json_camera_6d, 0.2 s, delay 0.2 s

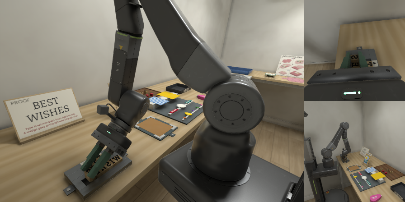R -168 185 416, -52 78 -35, -77 -26 58, 24. Base. Camera 380, 4 -93 -37
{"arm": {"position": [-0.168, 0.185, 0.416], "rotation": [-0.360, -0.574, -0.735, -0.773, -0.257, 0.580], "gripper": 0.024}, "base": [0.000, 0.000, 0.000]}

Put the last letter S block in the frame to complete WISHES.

{"arm": {"position": [-0.168, 0.194, 0.420], "rotation": [-0.361, -0.574, -0.735, -0.773, -0.257, 0.580], "gripper": 0.018}, "base": [0.000, 0.000, 0.000]}
